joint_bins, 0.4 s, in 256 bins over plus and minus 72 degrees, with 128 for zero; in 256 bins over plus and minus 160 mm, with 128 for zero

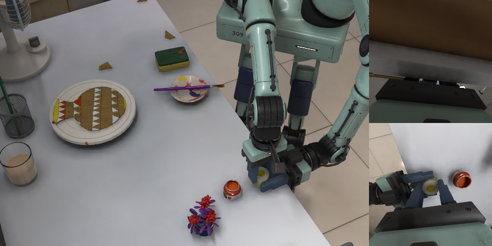R joints -32 80 -27 39 7 67 157, 520 82 794, 0 0 -100, 71 -70 0, 40. L joints 17 73 -2 91 -64 -74 -2, 519 80 765, 72 -69 0, 69 72 0, 42. Torso joints 328. Camera 1338 224 1910, -61 -26 -75, -35 94 -3

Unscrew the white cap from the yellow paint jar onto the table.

131 127 138 128 117 128 68 80 128 128 128 128 128 128 128 87 128
